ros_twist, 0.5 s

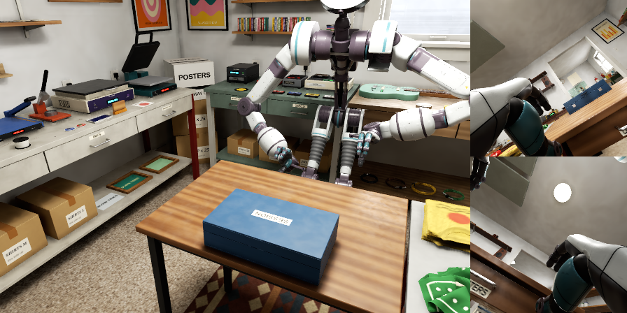R 469 -167 752, 100 -1 -8, 8 0 100, 70, tips 21 13 153, 30 103 155, 6 103 154. L 476 201 867, 82 0 -58, -58 1 -82, 70, tips 22 -13 153, 30 -103 154, 5 -103 154. Base. Camera 1824 294 1456, -80 -42 -42, -45 89 -2

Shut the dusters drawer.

finished: true
